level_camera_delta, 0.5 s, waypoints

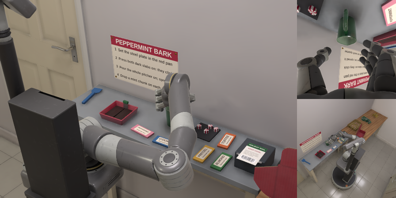R 68 911 1502, -1 69 72, -100 0 -2, 94, tips 0 -60 176, 30 57 178, 0 57 178, -30 57 178. Camera 1049, -2 51 86, 100 5 0

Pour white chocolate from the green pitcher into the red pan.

R500540511500500500493t500505500i500498500m500497500r500497500
